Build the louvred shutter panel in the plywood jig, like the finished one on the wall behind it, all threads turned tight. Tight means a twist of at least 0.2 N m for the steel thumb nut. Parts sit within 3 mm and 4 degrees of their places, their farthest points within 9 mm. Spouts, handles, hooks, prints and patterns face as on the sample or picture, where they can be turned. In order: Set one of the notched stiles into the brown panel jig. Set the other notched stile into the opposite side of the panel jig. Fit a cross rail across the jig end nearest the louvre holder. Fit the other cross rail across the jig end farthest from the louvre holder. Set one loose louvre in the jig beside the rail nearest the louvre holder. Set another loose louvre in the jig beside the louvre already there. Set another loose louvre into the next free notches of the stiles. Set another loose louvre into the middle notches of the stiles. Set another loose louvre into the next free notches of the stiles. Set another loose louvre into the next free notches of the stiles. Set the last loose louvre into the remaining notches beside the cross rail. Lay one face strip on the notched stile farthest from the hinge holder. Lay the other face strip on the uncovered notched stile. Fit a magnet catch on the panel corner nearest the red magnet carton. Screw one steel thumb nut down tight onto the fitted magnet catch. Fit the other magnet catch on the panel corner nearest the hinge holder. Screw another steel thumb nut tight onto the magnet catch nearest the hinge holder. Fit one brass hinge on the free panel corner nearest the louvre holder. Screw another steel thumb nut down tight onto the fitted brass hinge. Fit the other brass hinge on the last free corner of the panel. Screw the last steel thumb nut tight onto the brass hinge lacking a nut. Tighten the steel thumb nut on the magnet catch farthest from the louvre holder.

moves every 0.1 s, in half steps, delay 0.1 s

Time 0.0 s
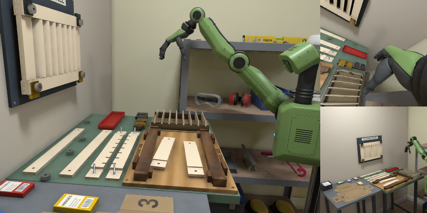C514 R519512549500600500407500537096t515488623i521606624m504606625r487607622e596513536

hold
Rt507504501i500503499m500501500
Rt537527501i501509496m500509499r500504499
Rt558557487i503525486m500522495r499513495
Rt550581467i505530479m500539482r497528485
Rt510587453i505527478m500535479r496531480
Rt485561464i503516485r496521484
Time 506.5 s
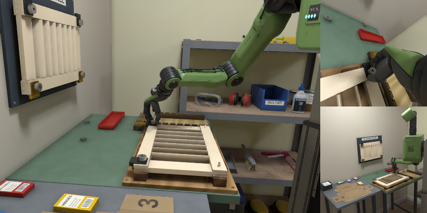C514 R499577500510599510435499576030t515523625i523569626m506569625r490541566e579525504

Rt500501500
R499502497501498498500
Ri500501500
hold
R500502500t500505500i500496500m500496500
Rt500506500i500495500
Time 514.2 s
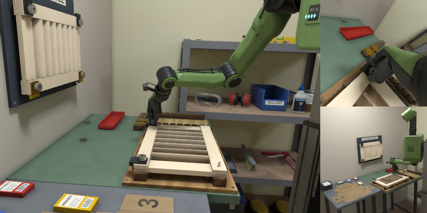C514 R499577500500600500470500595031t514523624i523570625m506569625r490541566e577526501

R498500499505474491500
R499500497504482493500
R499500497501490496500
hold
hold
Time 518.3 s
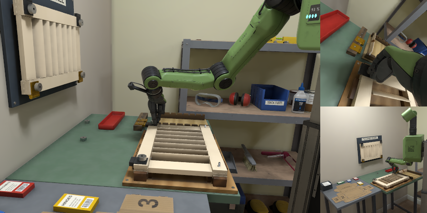C514 R500578500503600498527501596011t510531623i520560625m505553623r490543556e564527491

hold
R497502501500500500500t515532485i498478491m500495498
Rt515532485i497477490m501499501
Ri497477489m501502502
hold
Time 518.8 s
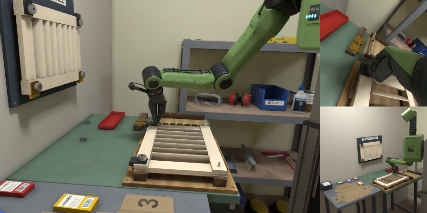C514 R501577499504600498527501596007t512532623i523561625m505547621r490543556e565527491

hold
Rt514528487m499494495
hold
Rt512525490m500496497
Rt506511497i495492497m500502502
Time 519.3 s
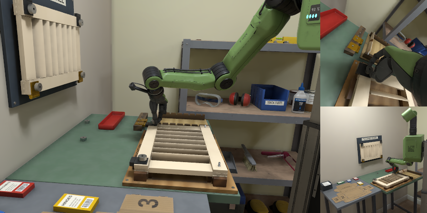C514 R502578500504600498528500596002t513533622i530558624m505544618r490543556e565527491

Rt500499500i500501500m500505504
Rt501498500i501502500m500506503
Rt502497500i502503500m501506502
Rt503497500i501503500m500505501
Rt504492501i499509500m501516502r500498504
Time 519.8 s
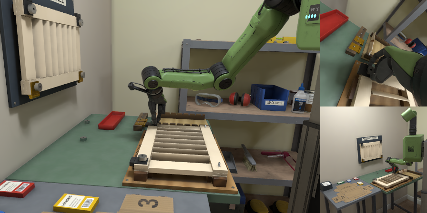C514 R501578500504600498528501596012t511529623i530561625m505550621r490543556e565527491

Rt505492501i496510500m501520503r500499505
R496502501t504493502i495507501m501522503r500499505
Rt501500501i496502501m500508502r500499505
Rt500503501i497499501m500500501r500499504
Rt499504500r500499504
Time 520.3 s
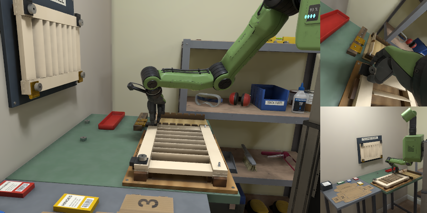C514 R500578500503600498528501596035t515521625i525570626m506573625r490541563e564527490

Ri499499500
Rm500499500
hold
hold
hold
R498498499499496502500
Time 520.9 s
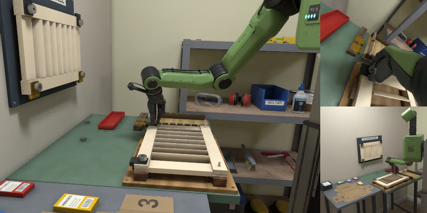C514 R500578500503600498527501596030t515524625i524569626m506570625r490541566e564527490

R492496499499490504500
R494496500498478506500
R497498501500468506500
R502498501500464506500
R500498500502464507500
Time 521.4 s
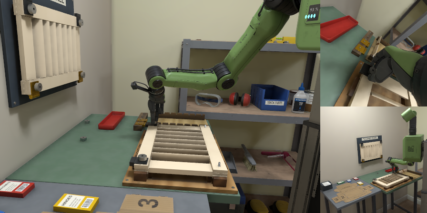C514 R499577500500600498509502600030t515524625i524569626m506570625r490541566e568527493

R501500498500464506500
R501502498501464503500
R499500497503464499500
R499500497504464495500
R499500497505464491500
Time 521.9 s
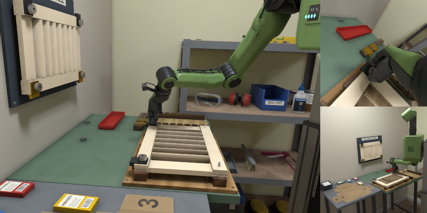C514 R499577500498600499475501597030t515524625i524569626m506570625r490541566e576526500

R498500499506464489500
R496500499506466487500
R497500497507466490500
R499500497505472491500
R501502498504478493500
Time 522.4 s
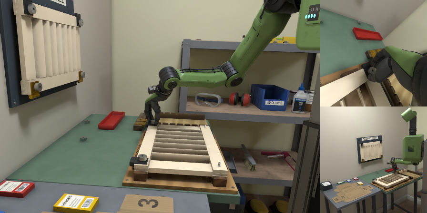C514 R499577500508600506445499583030t515524625i524569626m506570625r490541566e578525503

R501502498503488497500
hold
R498502499500500500500
Ri500500499
Rt500503500i500497500m500497500
Rt500505500i500495500m500495500
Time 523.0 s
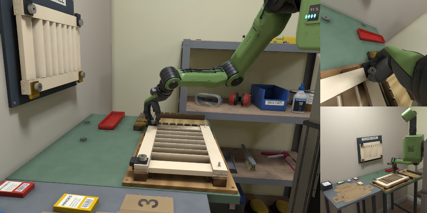C514 R499577500509599509439499579030t515524625i524569625m506570625r490541566e579525504

R499502497t500505500i500496500m500495500
Rt500501500i500494500m500495500
Ri500495500m500495500
Rt501499500i500495500m500495500
Ri500494500m500500499
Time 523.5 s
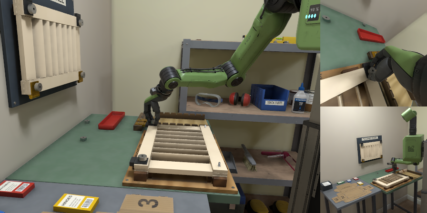C514 R498577499509599508439499579022t514526625i524563626m506563626r490541566e579525503

Rt501503500i500498500m500499500
Rt501515496i499496498m500494497r500500499
Rt502528491i498489496m499487495r500500497
Rt503531488i497486494m499485493
Rt502526491i498488495m499487494r500500497
Rr500500497
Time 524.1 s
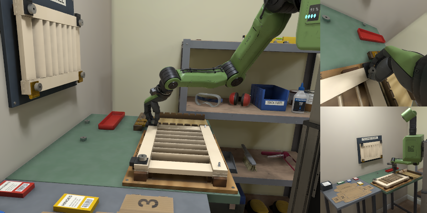C514 R499577499509599508439499579016t515529624i524560625m506561625r490541563e579525503

hold
Rr500500497
R500500500499504502500
R499500502497512503500r500501497
R499502502496520507500
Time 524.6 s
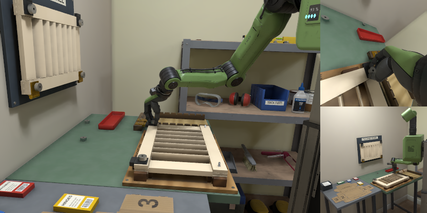C514 R499577499509599507441499581016t515529624i524560625m505560625r490541559e579525503

R501502503493526508500
R501502503493530510500t504529489i497487495m500487494r500501498
R501504503494532511500
R503502503494532511500r500501499
R503502503495532509500t508531487i497486495m500484493
